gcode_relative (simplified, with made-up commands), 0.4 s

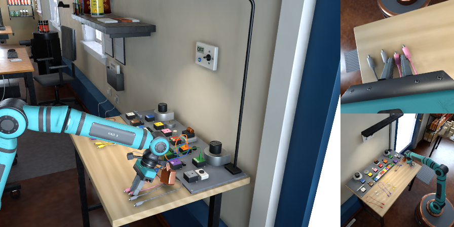R 577 -397 18, -45 18 -87, 36 93 0, 20. Camera -128 -1201 802, 70 61 -38, 66 -75 2

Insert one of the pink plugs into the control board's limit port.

G91 G1 X-0.4 Y0.2 Z-0.5 A0.0 B0.0 C0.0 S0.5
